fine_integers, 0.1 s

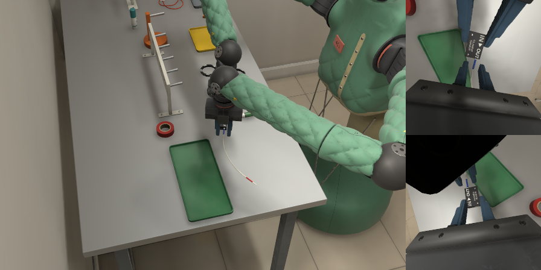R 697 108 919, 35 61 -71, 87 -50 0, 29. L 723 167 920, 0 0 -100, -86 50 0, 24. Camera 1184 1106 2021, -26 -63 -73, -92 39 -1
69713,10843,91851,-22453,-12959,-9294,2891,72273,16730,92025,15651,-27202,11,2402

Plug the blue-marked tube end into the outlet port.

69719,10827,91854,-22451,-12955,-9298,30,72376,16924,92457,15652,-27203,9,2402
